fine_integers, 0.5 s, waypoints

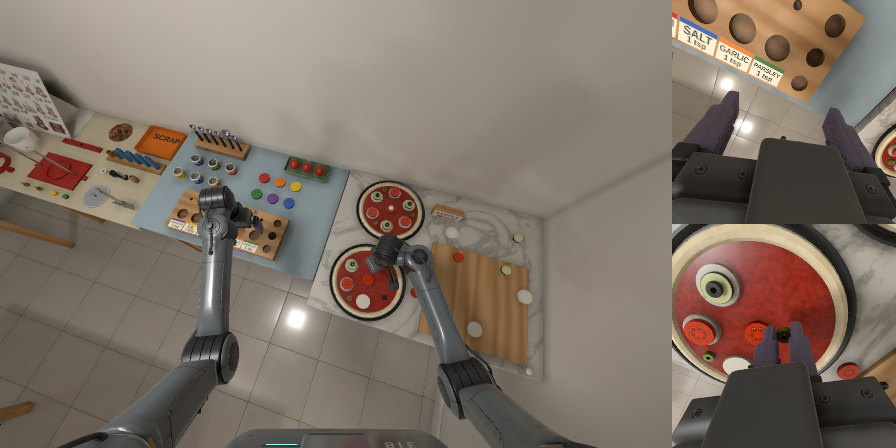R 406 -145 912, 0 0 -100, 45 -89 0, 16. L 509 303 1007, 0 0 -100, 0 -100 0, 94. Base. Head 0 68. Camera 217 0 1782, 37 0 -93, 0 -100 0
40588,-14539,91151,30563,7203,-26,1578,50946,30275,100664,-31406,0,-8,9400,0,0,0,2,11879

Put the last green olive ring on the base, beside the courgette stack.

45612,-9403,88534,29858,9847,78,1557,50968,30283,100681,-31416,-1,-1,9400,1,13,0,1,11869
